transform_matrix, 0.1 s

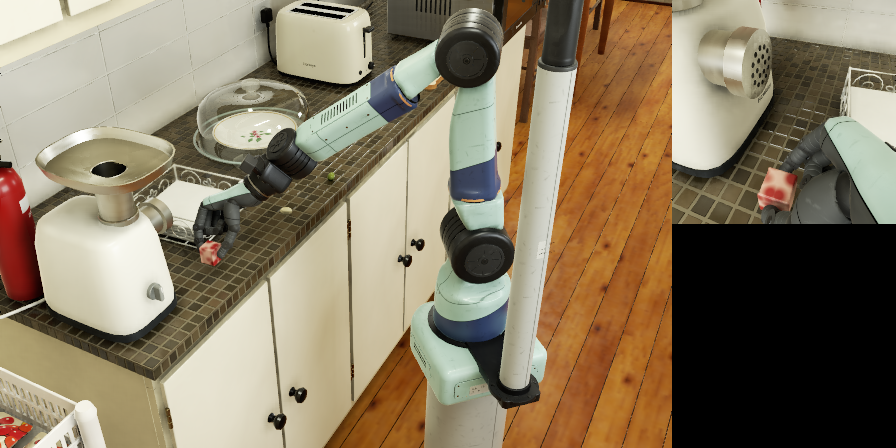R 164 474 64, -42 39 -82, 67 74 0, 17, tips 15 24 124, 15 68 125, 6 44 69, -10 40 61, -21 39 55. Camera -1044 551 894, 81 -21 -55, -27 -96 -3
matrix: -0.606 0.675 -0.422 0.164 0.552 0.738 0.388 0.474 0.573 0.002 -0.819 0.064; gripper: 0.017; thumb: 0.015 0.024 0.124; index: 0.015 0.068 0.125; middle: 0.006 0.044 0.069; ring: -0.010 0.040 0.061; little: -0.021 0.039 0.055

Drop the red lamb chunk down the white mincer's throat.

matrix: -0.629 0.642 -0.438 0.173 0.525 0.767 0.369 0.468 0.573 0.002 -0.819 0.126; gripper: 0.002; thumb: 0.015 0.032 0.122; index: 0.016 0.061 0.124; middle: 0.006 0.044 0.066; ring: -0.010 0.041 0.058; little: -0.021 0.040 0.053
